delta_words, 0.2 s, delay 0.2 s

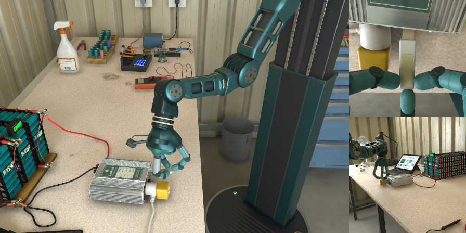R -9 624 691, 17 98 1, 50 -10 86, 15, tips 0 -19 137, 15 9 136, -10 6 136. Camera 687, 0 53 85, 100 0 0

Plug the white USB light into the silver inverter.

R left 3 down 9 near 5 cw 4 tipleft 7 close 15t500508495i490492491m500501500
